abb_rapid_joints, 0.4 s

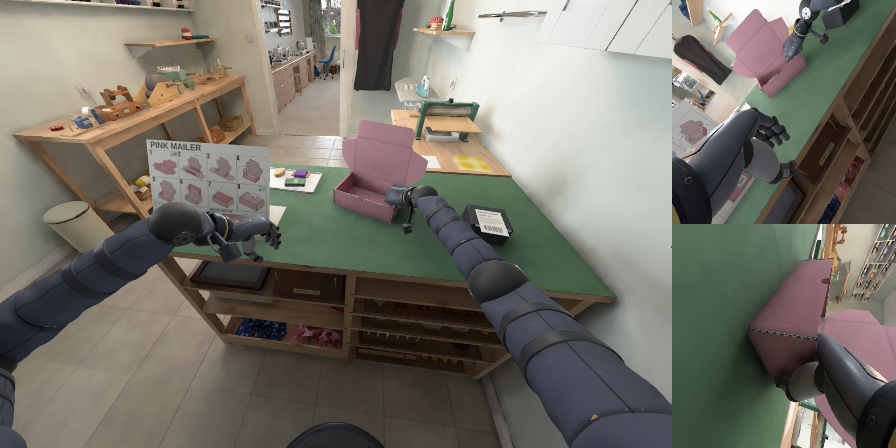R joints 63 12 -41 34 46 -33 -69, 838 -217 27, 62 -40 -67, 51 86 -4, 4, tips 16 38 123, 21 56 124, 5 57 124, -13 57 121, -27 57 109. L joints 44 59 -41 125 60 -65 20, 499 188 123, 12 -8 -99, -82 56 -14, 33, tips 15 -23 125, 21 -71 125, 4 -71 125, -13 -71 121, -27 -74 109. Torso joints 680. Base. Head 2 42. Camera 133 3 548, 74 2 -67, 3 -100 0
T_ROB_R: MoveAbsJ [62.9,12.0,-41.2,34.3,45.7,-32.8,-68.6], vmax, fine, tool0;
T_ROB_R: g_MoveTo 3.5;
T_ROB_R: Set_thumb [16.0,38.0,122.9];
T_ROB_R: Set_index [21.3,56.4,123.7];
T_ROB_R: Set_middle [4.6,56.8,124.2];
T_ROB_R: Set_ring [-12.6,57.0,121.0];
T_ROB_R: Set_little [-26.5,56.9,108.5];
T_ROB_L: MoveAbsJ [44.4,59.0,-41.5,124.5,60.4,-65.2,20.4], vmax, fine, tool0;
T_ROB_L: g_MoveTo 33.3;
T_ROB_L: Set_thumb [14.9,-22.8,124.7];
T_ROB_L: Set_index [21.1,-70.8,125.4];
T_ROB_L: Set_middle [3.8,-71.4,125.2];
T_ROB_L: Set_ring [-12.6,-71.4,121.4];
T_ROB_L: Set_little [-27.4,-73.8,108.9];
Set_torso [680.1];
Set_base [0.0,0.0,0.0];
Set_head [1.9,42.0];

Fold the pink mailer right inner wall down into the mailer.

T_ROB_R: MoveAbsJ [63.1,11.6,-41.0,32.8,46.2,-31.5,-69.6], vmax, fine, tool0;
T_ROB_R: g_MoveTo 0.0;
T_ROB_R: Set_thumb [19.5,69.4,106.1];
T_ROB_R: Set_index [20.0,42.3,117.5];
T_ROB_R: Set_middle [4.6,45.8,118.2];
T_ROB_R: Set_ring [-11.6,52.9,119.3];
T_ROB_R: Set_little [-27.5,57.0,108.6];
T_ROB_L: MoveAbsJ [44.4,59.0,-41.5,124.5,60.6,-65.3,20.4], vmax, fine, tool0;
T_ROB_L: g_MoveTo 33.5;
T_ROB_L: Set_thumb [15.0,-22.5,124.7];
T_ROB_L: Set_index [21.1,-70.2,125.4];
T_ROB_L: Set_ring [-12.6,-70.7,121.4];
T_ROB_L: Set_little [-27.4,-73.3,108.9];
Set_head [1.8,42.0];
